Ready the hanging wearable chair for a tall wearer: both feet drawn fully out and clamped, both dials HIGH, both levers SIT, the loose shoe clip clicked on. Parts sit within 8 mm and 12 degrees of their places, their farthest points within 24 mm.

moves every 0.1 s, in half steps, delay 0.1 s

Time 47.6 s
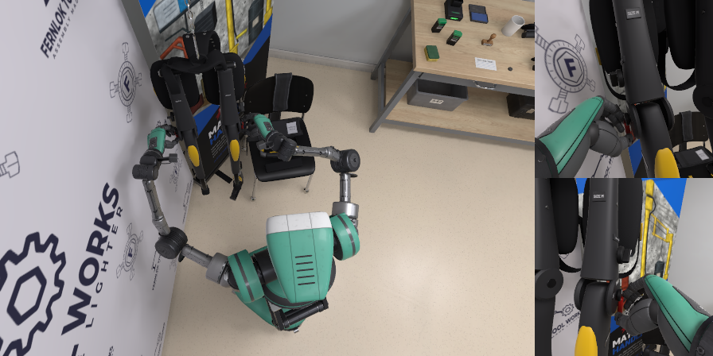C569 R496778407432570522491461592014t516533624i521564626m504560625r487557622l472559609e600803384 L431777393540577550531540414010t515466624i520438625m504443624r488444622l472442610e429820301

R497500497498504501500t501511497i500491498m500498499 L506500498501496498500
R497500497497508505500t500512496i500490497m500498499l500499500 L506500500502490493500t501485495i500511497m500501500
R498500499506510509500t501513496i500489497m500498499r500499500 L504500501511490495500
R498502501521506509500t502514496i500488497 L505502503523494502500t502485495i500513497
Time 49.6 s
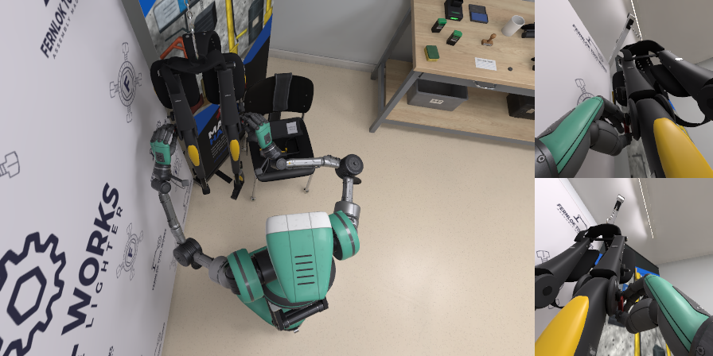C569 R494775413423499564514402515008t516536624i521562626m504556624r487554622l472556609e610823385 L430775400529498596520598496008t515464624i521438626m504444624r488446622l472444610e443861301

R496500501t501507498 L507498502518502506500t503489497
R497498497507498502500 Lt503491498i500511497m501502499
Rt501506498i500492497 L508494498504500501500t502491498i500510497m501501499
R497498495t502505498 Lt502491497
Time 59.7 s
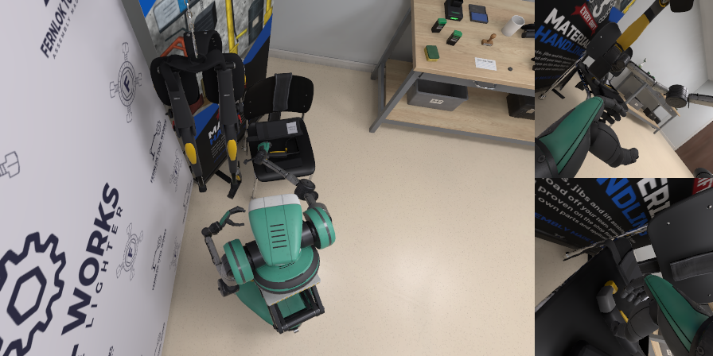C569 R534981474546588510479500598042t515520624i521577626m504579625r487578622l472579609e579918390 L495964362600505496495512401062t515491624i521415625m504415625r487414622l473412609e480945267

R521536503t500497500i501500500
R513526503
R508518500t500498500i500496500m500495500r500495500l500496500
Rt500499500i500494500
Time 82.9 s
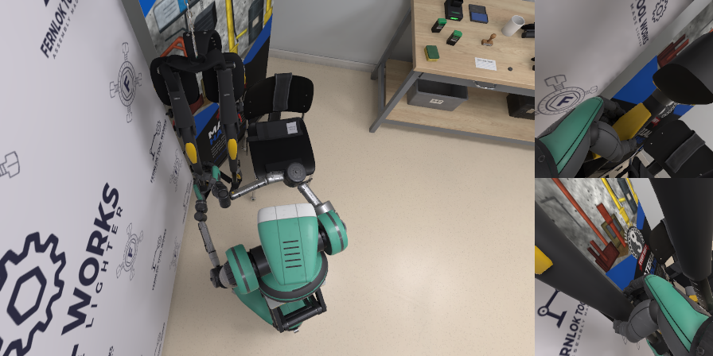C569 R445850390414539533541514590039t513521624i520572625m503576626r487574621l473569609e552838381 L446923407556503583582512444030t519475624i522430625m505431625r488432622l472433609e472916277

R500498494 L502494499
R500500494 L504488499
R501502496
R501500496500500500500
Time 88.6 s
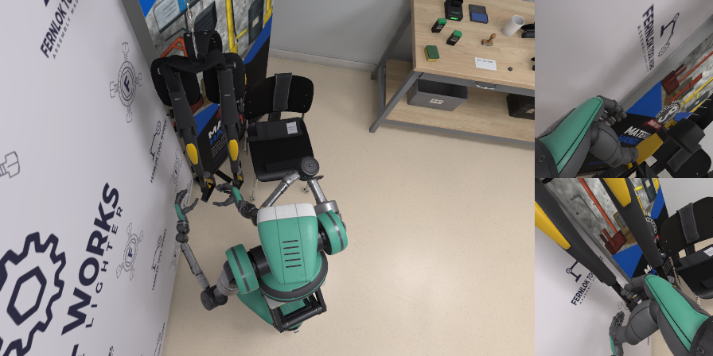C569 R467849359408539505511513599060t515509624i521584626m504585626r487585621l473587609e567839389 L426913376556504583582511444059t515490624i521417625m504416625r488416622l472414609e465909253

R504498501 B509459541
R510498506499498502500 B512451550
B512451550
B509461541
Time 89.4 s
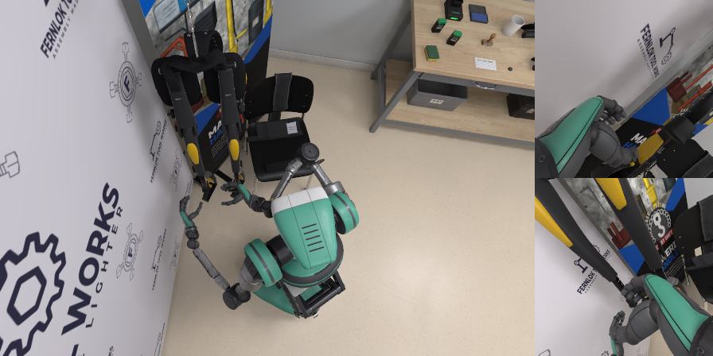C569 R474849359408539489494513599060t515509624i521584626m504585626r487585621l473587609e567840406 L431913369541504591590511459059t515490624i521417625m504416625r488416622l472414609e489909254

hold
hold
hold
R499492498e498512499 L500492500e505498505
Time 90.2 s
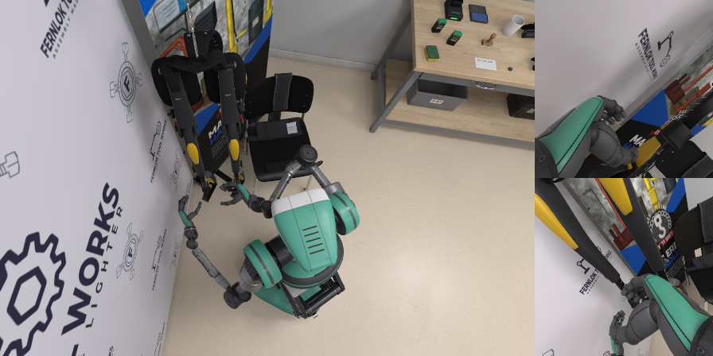C569 R474844359408539489494513599060t515509624i521584626m504585626r487585621l473587609e567843404 L431908369541504591590511459059t515490624i521417625m504416625r488416622l472414609e492907256

R501450498e509494479 L499448498e516458514
R499446498e508492477 L499442498e513456511
R500444500e508488477 L500444500500500500500e510454508
R500450500e511482479 L500450500e508454508
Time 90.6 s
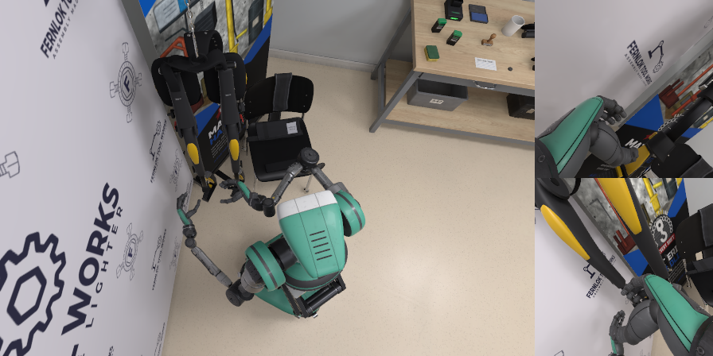C569 R474833358408538489494513599060t515509624i521584626m504585626r487585621l473587609e568841399 L430897369541504591590512459059t515490624i521417625m504416625r488416622l472414609e494898258

R500454500e511478480 L502456499e509454510
R500452500502500501500e511476480 L500454500e508454508
R500454500e511476480 L500456500e508454508
R500456500e511474480 L500456500e508454508
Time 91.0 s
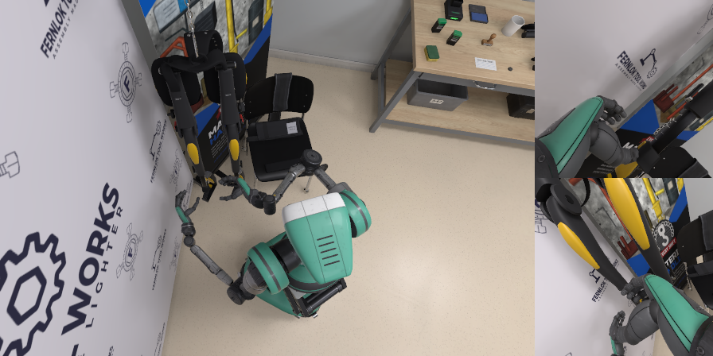C569 R474823358408538489494512599060t515509624i521584626m504585626r487585621l473587609e571837395 L431888369541504591590512459059t515490624i521417625m504416625r488416622l472414609e496889260

R500456500e509474481 L502454499e508454506
R502454499e509472481 L500454500e506454507
R502458499e509472481 L500458500e506454507
R500456500e508472481 L500456500e506454507
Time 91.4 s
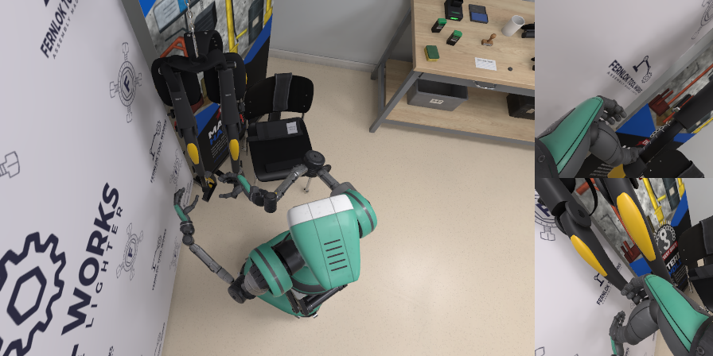C569 R474814358408538489493512599060t515509624i521584626m504585626r487585621l473587609e573831392 L431879369541504591590512459059t515490624i521417625m504416625r488416622l472414609e497880262

R498456501e508474481 L500456500e506454507
R500456500498500501500e508472481 L500456500e506454507
R500456500e508472481 L500456500e506454507
R500458500e506472482 L500458500e505454505
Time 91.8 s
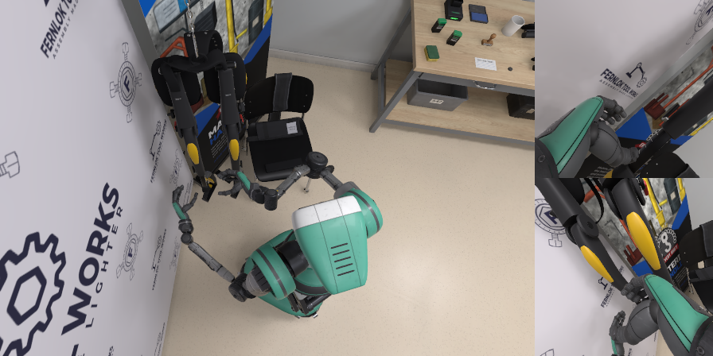C569 R474806358408538489493513599060t515509624i521584626m504585626r487585621l473587609e574826388 L431870369541504591590512459059t515490624i521417625m504416625r488416622l472414609e498871263

R501456502e503474481 L500456500e505454505
R501458502e505474480 L500460500e505454505
R500456500e503472481 L500456500e505454505
R500456500e503472481 L500456500e505454505
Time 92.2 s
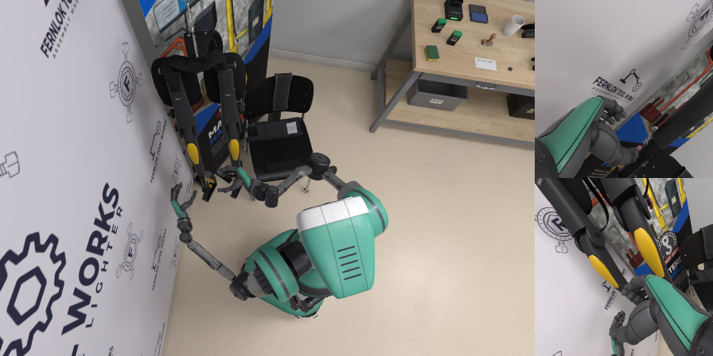C569 R474797358408538489494513599060t515509624i521584626m504585626r487585621l473587609e575820384 L431861369541504591590512459059t515490624i521417625m504416625r488416622l472414609e499862264

R500456500e501474481 L500456500e505454505
R500458500e503474479 L500460500e506454507
R500456500e500474477 L500456500e506454507
R501454502e500476477 L500456500e506454507
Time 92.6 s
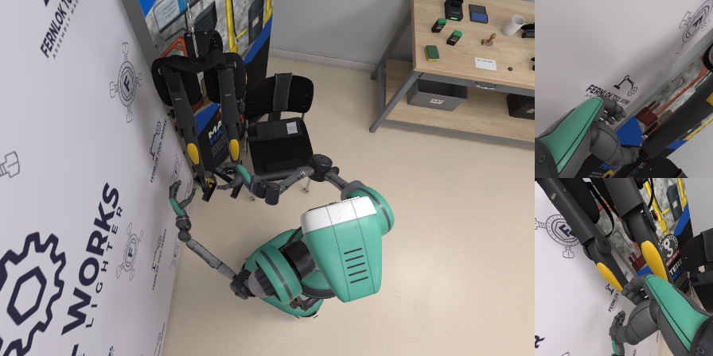C569 R474788358408538489493513599060t515509624i521584626m504585626r487585621l473587609e576815380 L431853369541504591590512459059t515490624i521417625m504416625r488416622l472414609e500852265

R501458502e500478475 L500456500e505454505
R499458502e499480473 L500458500e506454507
R498460501e499480471 L500458500e506454507
R500464500e500484469 L500466500e507454511
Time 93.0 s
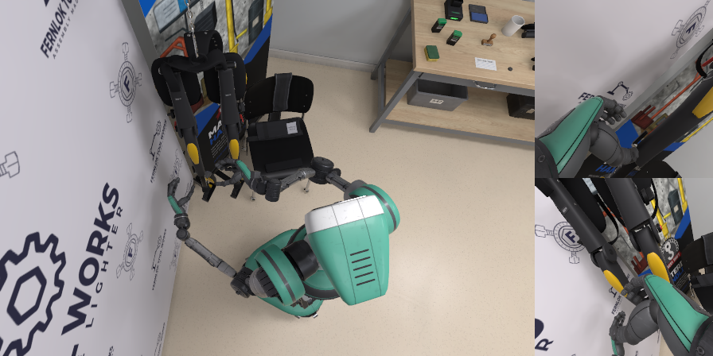C569 R474780359408538489493513599060t515509624i521584626m504585626r487585621l473587609e576811375 L431844369541504591590512459059t515490624i521417625m504416625r488416622l472414609e501843267

R500472500e502490468 L500474500e507458511
R500480500e498502468 L500482500498500499500e507472511
R500492500e494512469 Le506488507
Re494514479 L500498500
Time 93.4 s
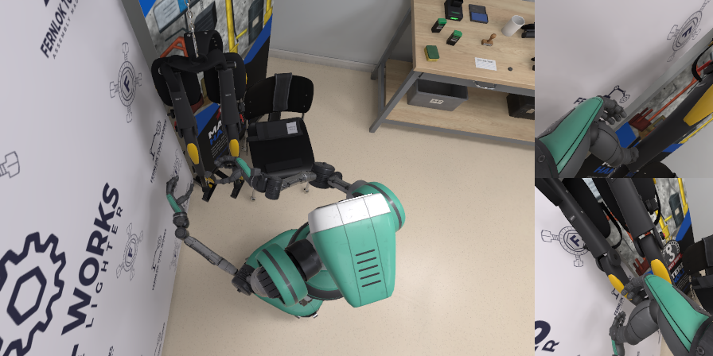C569 R474776359408538489493513599060t515509624i521584626m504585626r487585621l473587609e576811369 L431841369541504591590511458059t515490624i521417625m504416625r488416622l472414609e502837269

hold
R500496500500500500500
hold
hold
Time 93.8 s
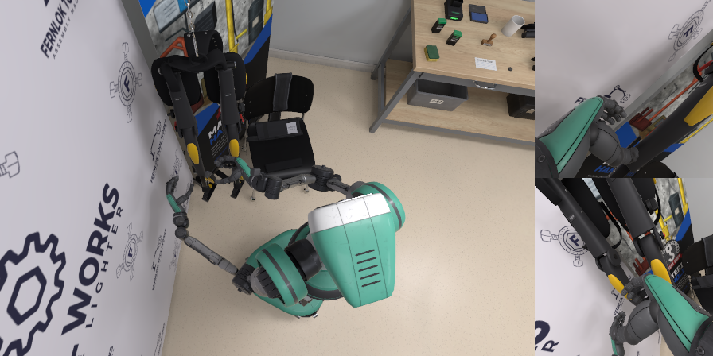C569 R474776359408539489493513599060t515509624i521584626m504585626r487585621l473587609e576812368 L431841369541504591590511458059t515490624i521417625m504416625r488416622l472414609e502837269

R514496507497498497500t500504500i500497500m500496500r501496500l500497500e509490518 L507486496498498501500t500503500i500496500m500497500r500496500l500496500e500502477
R531494515494494493500t500510500i500491500m500490500r501490500l500491500e523480540 L516474492494494500500t500509500i500491500m500491500r500491500l500492498e503502458
R558488530491486488500t500512500i500489500m500488500r500488500l500489500e549466568 L531454486489490497500t500509500i500491500m500491500r500491500
R579486541485480483500t500504500i500499500m500499500r500495500l500495500e574454584 L547434482487488497500l500496498
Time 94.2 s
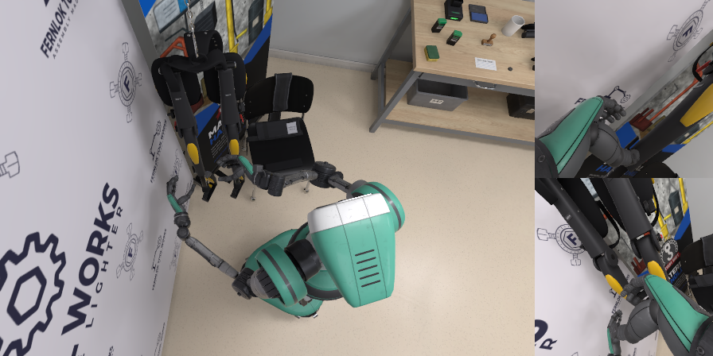C569 R479775361411542484490517598043t515518624i521576626m504576626r488576621l473578610e580809375 L433837368538508592592508461074t515498625i521409625m504409625r488408622l473409609e503838262

R605484555480476480500t501516497i500492498m500496498r500496500l500496500e604454589 L564412477487484499500
R618482564475472482500t500502500i500496500m500496500e614474565 L576396474492482500500
R615474575470472489500t500506499i500494499m500495499 L578388473502480501500e569510472
R600466583468474498500t501518495i499488498m500492499 L576392476512482505500e567508480
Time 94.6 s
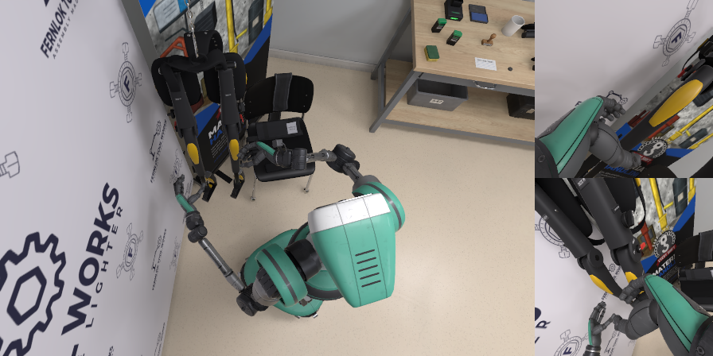C569 R501772373420547462476534591031t515525624i521571625m504572625r488572621l473574610e601803388 L446818363526514596596506473078t515500624i521407625m504407625r488406622l473409608e512838250

R574454594469478506500t500497501i500501500m500500501 L576406489523486508500e545500476
R550444605467480515500i500504501m500502501 L576420507532494510500e525496477
R529434612467484523500 L578440536540504512500e501496489
R518428617467488531500 L579458556545512513500e474498505
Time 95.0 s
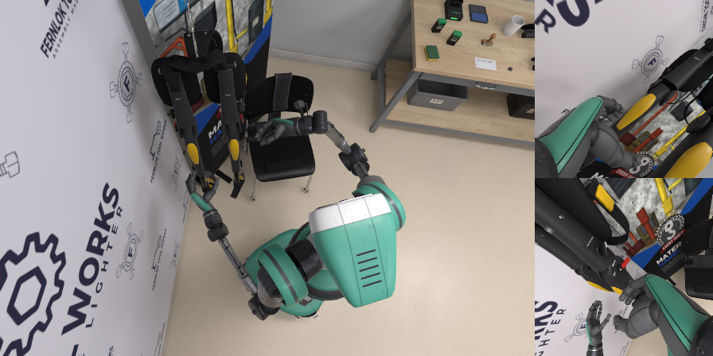C569 R513761392424529442460550577032t515524624i521571625m504571626r488572621l473574610e609804389 L462801364521497598596518480078t515500624i521407625m504407625r488406622l473408608e519838247

R513424621469494541500 L572476568542516512500
R512428619471498547500 L558488565537516509500
R511434605475502546500 L540492550529514507500
R508444587480504540500 L527496530518512504500e449492518
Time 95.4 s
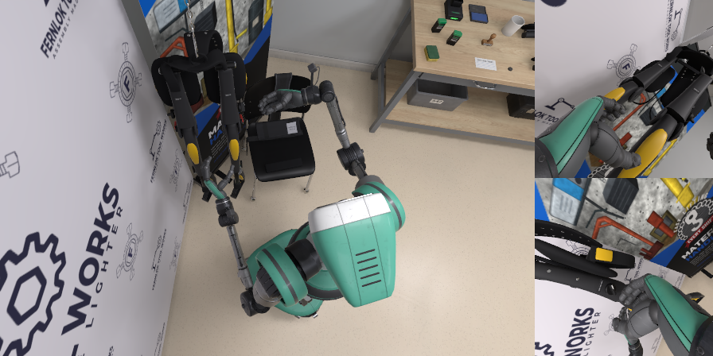C569 R515745415423493437443550565033t515523625i521571625m504571626r488572621l473574610e605802389 L474796377531474591592531477078t515500624i521407625m504407625r488406622l473408608e507837250

R505460561487504530500 L512498513509506502500
R504474538491504521500
R503484518
L502498499
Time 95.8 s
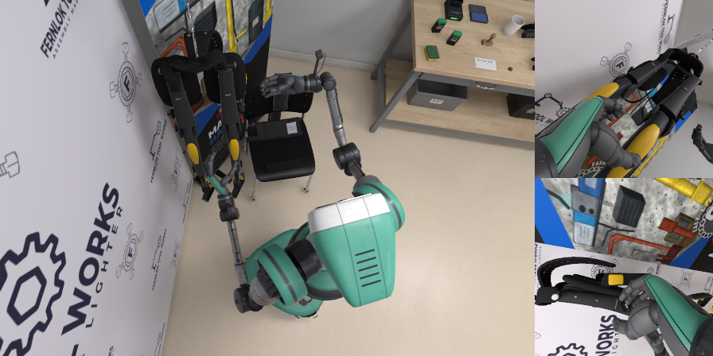C569 R516738424424477439436545562033t515523625i521571625m504571626r488572621l473574610e601802389 L476796378534470589591533476078t515500624i521407625m504407625r488406622l473408608e504837252

R500498500
hold
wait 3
R499498498 L498498499
R498498499
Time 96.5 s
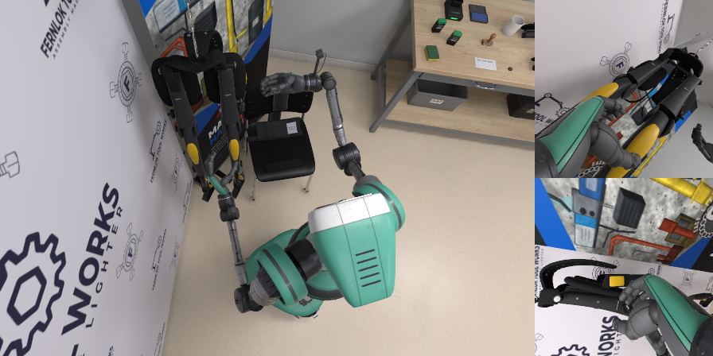C569 R516738424424477440437545563033t515523625i521571625m504571626r488572621l473574610e601802389 L476796378534470589591532476078t515500624i521407625m504407625r488406622l473408608e504837252

hold
hold
hold
R501482504511504501500
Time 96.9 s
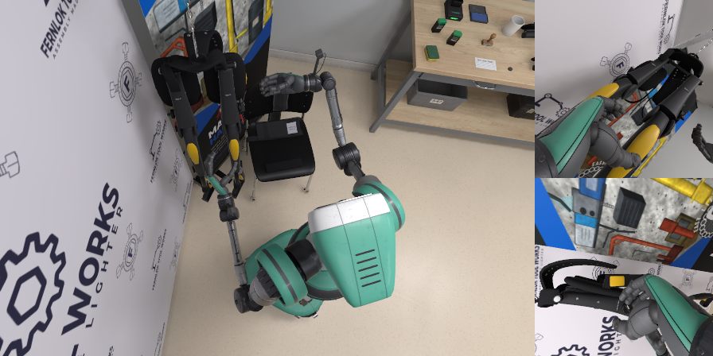C569 R516738424424477440437545563033t515523625i521571625m504571626r488572621l473574610e601802389 L476796378534470589592532476078t515500624i521407625m504407625r488406622l473408608e504837252

R501462512523510500500
R499432521543518497500
R499414527557526496500
R500398531565530497500
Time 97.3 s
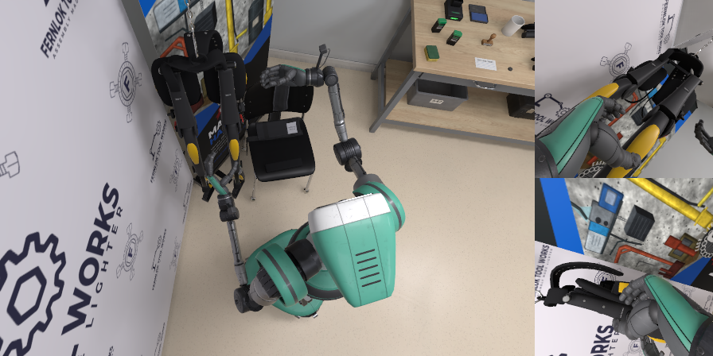C569 R516727428417493444444528578033t515523625i521571625m504571626r488572621l473574610e601792393 L476796378534470589591532476078t515500624i521407625m504407625r488406622l473408608e504837252

R495396530567532497500
R482396527569532496500
R464398522569532496500
R444398517570530498500
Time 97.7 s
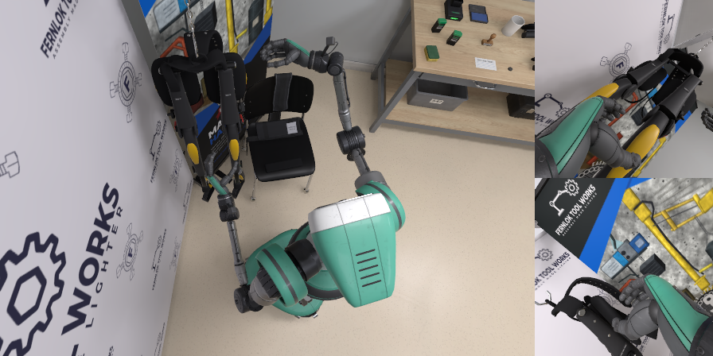C569 R512708435408516465463488592033t515523625i521571625m504571626r488572621l473574610e598776397 L476796378534470589591532476078t515500624i521407625m504407625r488406622l473408608e504837252

R429402512568530499500
R417416507562528498500
R410436505551524499500
R405472500531516500500e460452480
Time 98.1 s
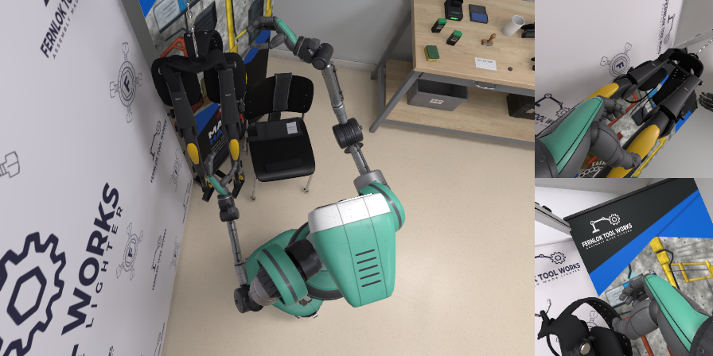C569 R497691438404527491478450584033t515523625i521571625m504571626r488572621l473574610e589761394 L476796378534470589592532476078t515500624i521407625m504407625r488406622l473408608e504837252

R402502499515508500500e463464479
R411520499504504501500
R421522500
R435518498
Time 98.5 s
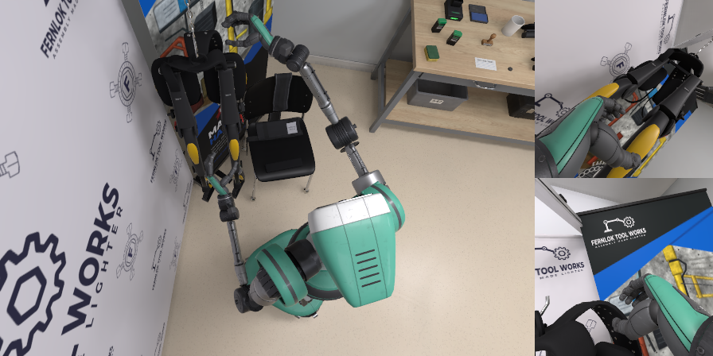C569 R479693438404527496481444581033t515523625i521571625m504571626r488572621l473574610e581755389 L476796378534470589592532476078t515500624i521407625m504407625r488406622l473408608e504837252

R448514497
R464510497
R477506500t500504500i500498500m500497500r500498500l500499500
R490502501t500506500i500496500m500495500r500495500l500496500
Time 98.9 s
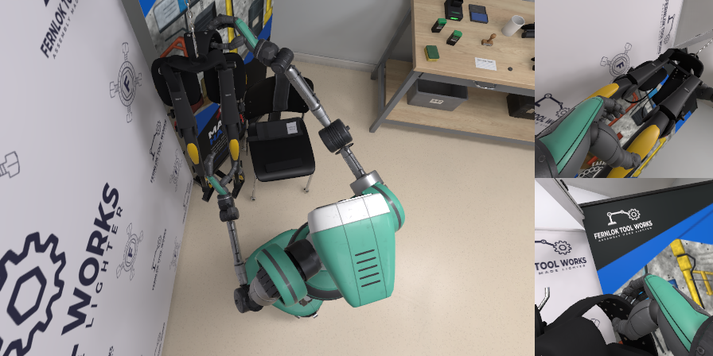C569 R471695437404527496481444581032t515523625i521570625m504571626r488571621l473574610e576753386 L476796378534470589592532476078t515500624i521407625m504407625r488406622l473408608e504837252

R496502501t500506500i500495500m500494500
Rt500505500i500495500m500494500r500495500l500496500
Rt500505500i500495500m500494500r500495500l500495500
Ri500495500m500494500r500495500l500495500
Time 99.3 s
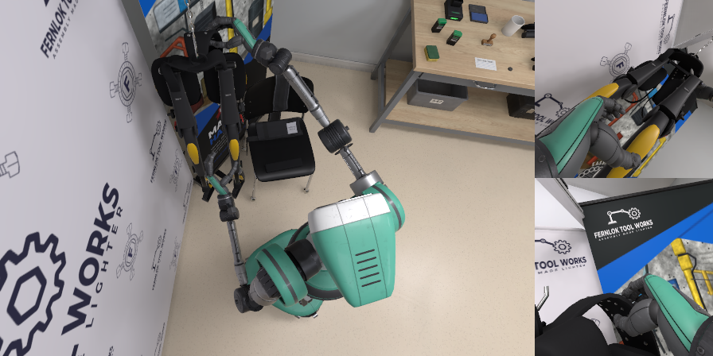C569 R471696437404527497482445581018t516531625i521565625m504563626r488565621l472568610e576753385 L476796378534470589591532476078t515500624i521407625m504407625r488406622l473408608e504837252

Rt499505500i500501500m500497500r500495500l500494500
Rt499505500i500502500m500500499r500495500l500494500
Rt500505500r500495500l500494500
Rt500505500r500495500l500494500
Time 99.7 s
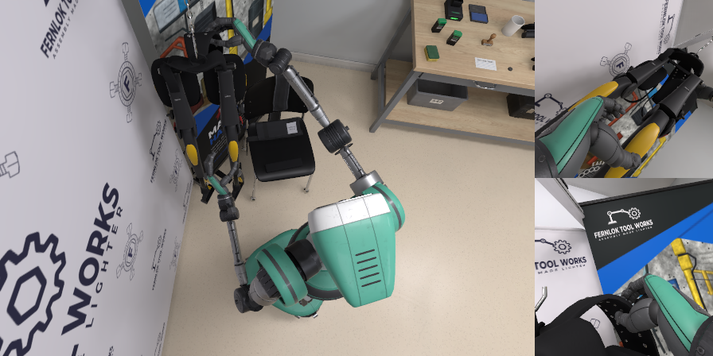C569 R470696437404527497481445581012t515536625i521565626m504561625r488558621l472560610e576753385 L476796378534470589591532476078t515500624i521407625m504407625r488406622l473408608e504837252

Rt502514495i500492498m500495499r500498500l500498500
Rt504527487i499484495m500491497
Rt506536479i499480492m501488495r500496498
Rt505535480r501494497
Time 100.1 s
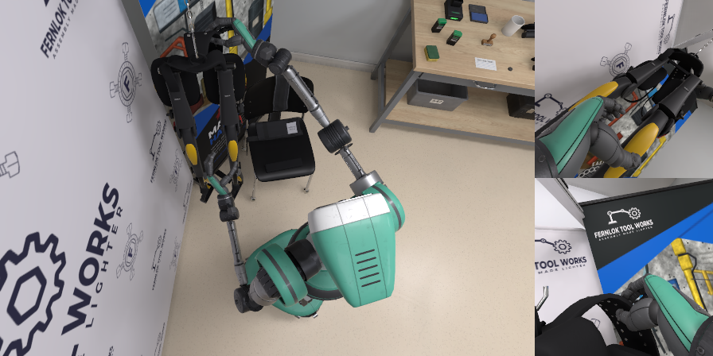C569 R470696437404527497482444581006t515540624i520562625m504561625r487557622l472558610e576753385 L476796378534470589591532476078t515500624i521407625m504407625r488406622l473408608e504837252

Ri500480492m501487494r501493497
Rr501494498
hold
hold
